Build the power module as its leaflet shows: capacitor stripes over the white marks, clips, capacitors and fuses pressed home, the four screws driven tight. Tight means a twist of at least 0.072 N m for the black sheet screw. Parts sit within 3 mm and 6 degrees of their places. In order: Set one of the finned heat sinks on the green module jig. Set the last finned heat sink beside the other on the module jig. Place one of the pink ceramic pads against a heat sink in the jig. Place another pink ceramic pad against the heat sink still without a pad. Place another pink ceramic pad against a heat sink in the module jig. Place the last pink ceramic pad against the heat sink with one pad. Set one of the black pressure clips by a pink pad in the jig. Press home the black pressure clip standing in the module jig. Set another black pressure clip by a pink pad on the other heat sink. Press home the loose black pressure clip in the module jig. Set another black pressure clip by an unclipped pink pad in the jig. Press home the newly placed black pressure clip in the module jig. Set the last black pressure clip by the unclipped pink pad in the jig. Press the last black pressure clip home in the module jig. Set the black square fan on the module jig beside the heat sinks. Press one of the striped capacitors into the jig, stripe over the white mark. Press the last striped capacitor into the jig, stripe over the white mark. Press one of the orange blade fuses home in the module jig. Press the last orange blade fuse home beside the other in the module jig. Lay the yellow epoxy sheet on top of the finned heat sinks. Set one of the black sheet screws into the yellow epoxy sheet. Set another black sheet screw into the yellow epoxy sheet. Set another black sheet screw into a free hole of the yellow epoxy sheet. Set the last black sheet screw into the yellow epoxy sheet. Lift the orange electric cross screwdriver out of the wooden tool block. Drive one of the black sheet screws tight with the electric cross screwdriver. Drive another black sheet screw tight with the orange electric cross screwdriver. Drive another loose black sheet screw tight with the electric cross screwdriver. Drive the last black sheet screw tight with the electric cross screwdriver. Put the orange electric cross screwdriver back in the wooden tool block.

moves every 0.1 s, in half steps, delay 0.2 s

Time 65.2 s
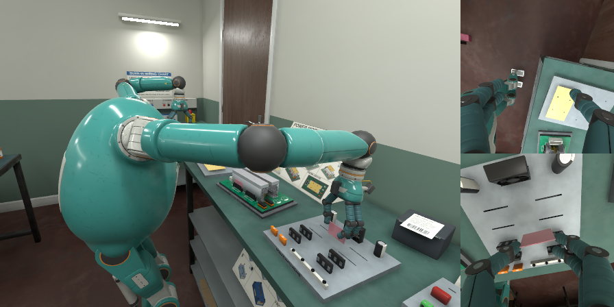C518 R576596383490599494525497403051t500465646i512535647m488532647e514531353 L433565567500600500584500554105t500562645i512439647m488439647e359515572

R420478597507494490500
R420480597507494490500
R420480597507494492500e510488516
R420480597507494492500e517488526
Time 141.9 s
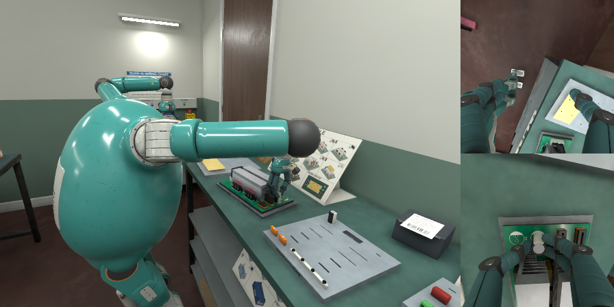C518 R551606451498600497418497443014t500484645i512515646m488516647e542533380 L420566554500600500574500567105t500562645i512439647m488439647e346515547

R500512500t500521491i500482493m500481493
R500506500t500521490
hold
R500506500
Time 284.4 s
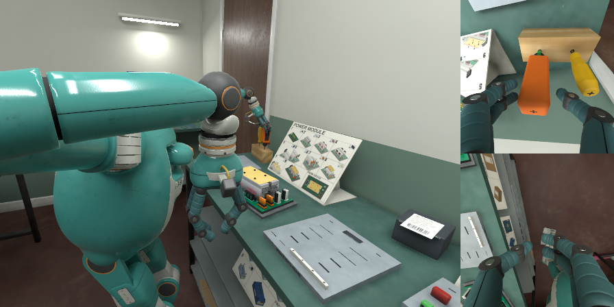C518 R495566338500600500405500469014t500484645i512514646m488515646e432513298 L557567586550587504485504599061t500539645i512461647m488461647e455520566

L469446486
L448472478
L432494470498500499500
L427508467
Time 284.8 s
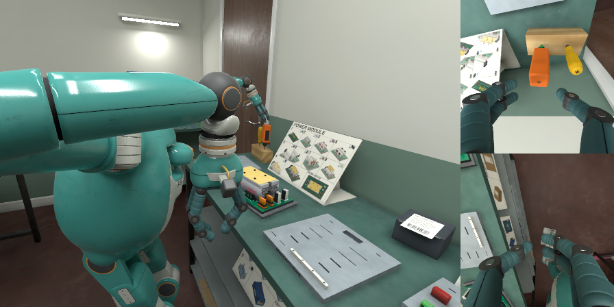C518 R495566338500600500405500469014t500484645i512514646m488515646e432513298 L552552584550587504485504599061t500539645i512461647m488461647e452516566

L428512468
L443512474
L458510481
L478506489
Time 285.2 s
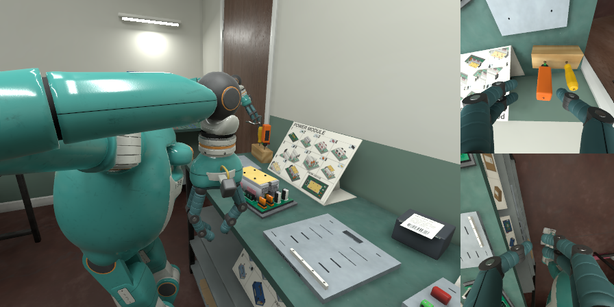C518 R495566338500600500405500469014t500484645i512514646m488515646e432513298 L536554577551586504485504599061t500539645i512461647m488461647e434514569

hold
hold
L500500500
hold
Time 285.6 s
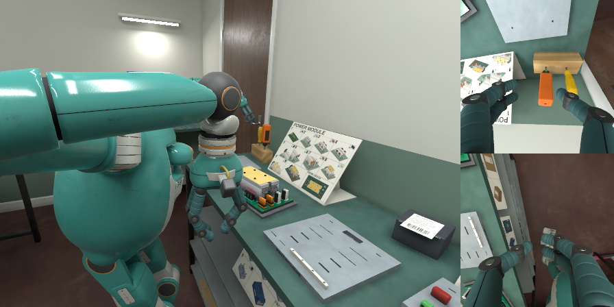C518 R495566338500600500405500469014t500484645i512514646m488515646e432513298 L532555575550586503485505599061t500539645i512461647m488461647e428514570

hold
hold
hold
hold
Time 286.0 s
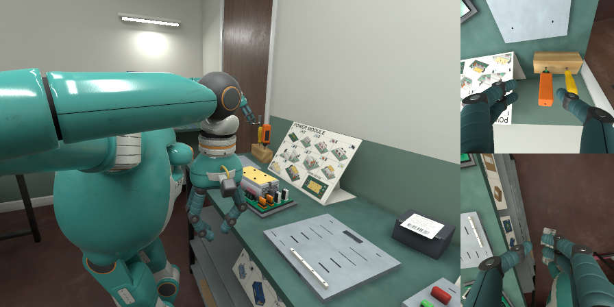C518 R495566338500600500405500469014t500484645i512514646m488515646e432513298 L532555575550586503485505599061t500539645i512461647m488461647e428514570

hold
hold
hold
hold
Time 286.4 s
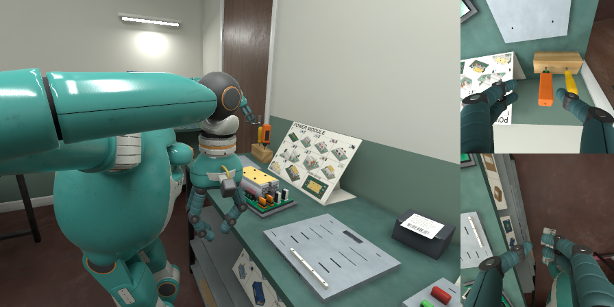C518 R495566338500600500405500469014t500484645i512514646m488515646e432513298 L532555575550586503485505599061t500539645i512461647m488461647e428514570

hold
hold
hold
hold
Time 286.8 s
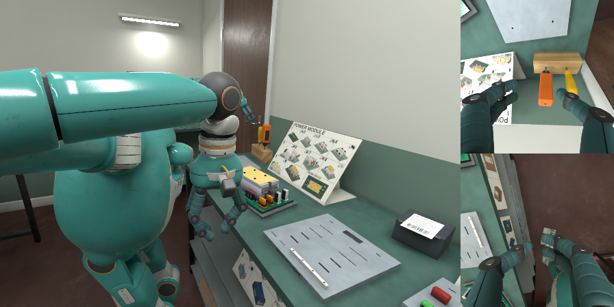C518 R495566338500600500405500469014t500484645i512514646m488515646e432513298 L532555575550586503485505599061t500539645i512461647m488461647e428514570

done
